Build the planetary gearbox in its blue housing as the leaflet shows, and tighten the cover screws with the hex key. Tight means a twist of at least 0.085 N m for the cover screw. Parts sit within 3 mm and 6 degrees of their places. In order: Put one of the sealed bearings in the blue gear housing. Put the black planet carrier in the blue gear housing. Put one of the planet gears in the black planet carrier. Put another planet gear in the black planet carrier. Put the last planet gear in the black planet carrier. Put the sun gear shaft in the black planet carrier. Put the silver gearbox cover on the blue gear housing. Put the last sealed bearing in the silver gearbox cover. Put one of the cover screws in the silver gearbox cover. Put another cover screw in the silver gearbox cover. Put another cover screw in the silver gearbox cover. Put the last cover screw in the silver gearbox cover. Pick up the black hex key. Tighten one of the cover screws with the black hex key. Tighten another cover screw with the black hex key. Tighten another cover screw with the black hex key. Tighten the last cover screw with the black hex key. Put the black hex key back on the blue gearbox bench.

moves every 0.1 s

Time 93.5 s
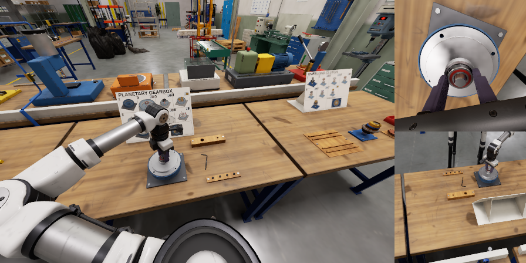C542 R461625343493600494569500427041e417565270

R500504500
R500503500
hold
hold
R500501500500500500510
R500501500500500500509
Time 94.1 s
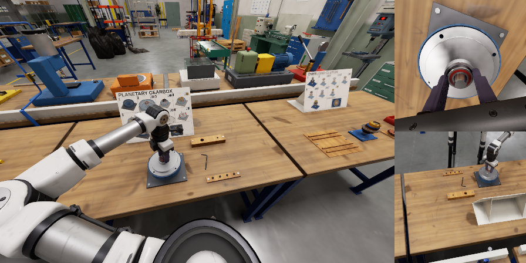C542 R461626343493600494569500427041e417566270

hold
hold
hold
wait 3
R500487500
R502474500
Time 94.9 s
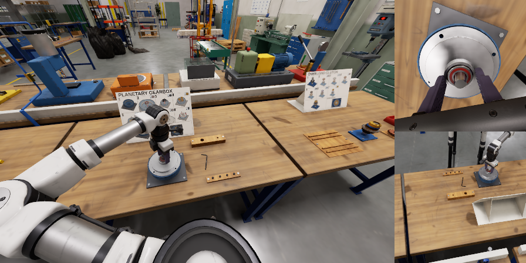C542 R461625343493600494569500427050e417565270

R514474503
R529487506500500499471
R543504505501500498500
R551517500
R554523492502500498500
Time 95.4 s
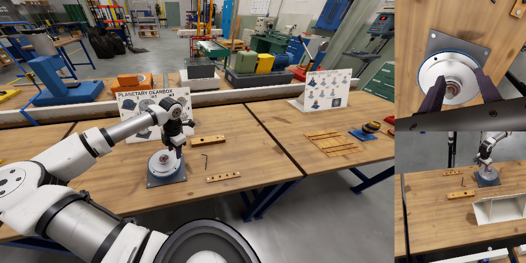C542 R477621344495600495569500427050e420562279

R553524487502500498500
R552524483502500497500e510513525
R552524480e512514528
R551524479501500498500e513514529
R550523479502500498500
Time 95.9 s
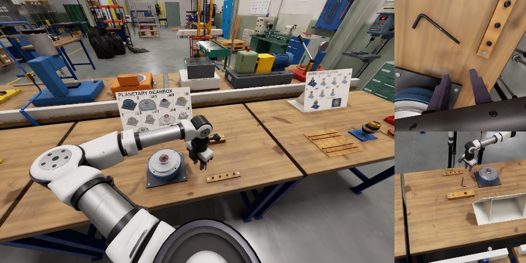C542 R504634336498600498569500427025e427568294

R546521481
R538518484501500498500
R523511491
R508504496
hold
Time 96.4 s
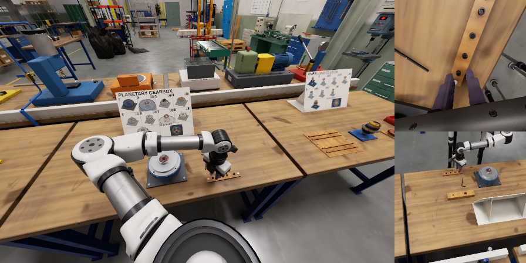C542 R520641329500600500569500427021e434572305

hold
R500506503
R499512504
R499515503
R500513501500500500479
